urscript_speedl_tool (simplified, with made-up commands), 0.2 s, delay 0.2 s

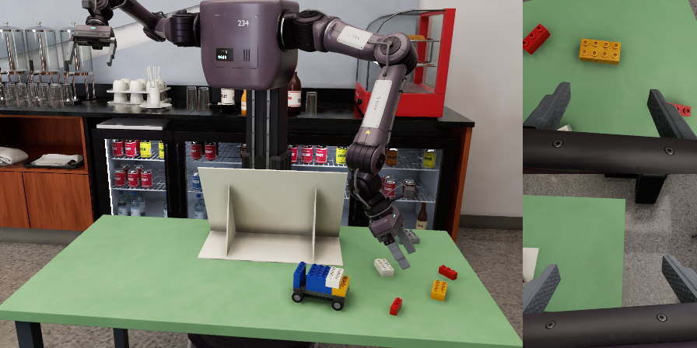R -529 87 1462, -1 75 -66, -100 -4 -2, 110. L 372 537 1051, 52 82 -25, -43 1 -90, 83. Base. Camera 633, 0 29 96, 100 -1 0

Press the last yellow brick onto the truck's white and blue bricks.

right: speedl(in_tool([0.001, 0.001, 0.001, 0.00, 0.00, 0.00]), a=5)
right: rq_move(0)
left: speedl(in_tool([0.030, -0.026, 0.089, 0.00, 0.00, 0.00]), a=5)
left: rq_move(63)
set_base([0.000, 0.000, 0.00])
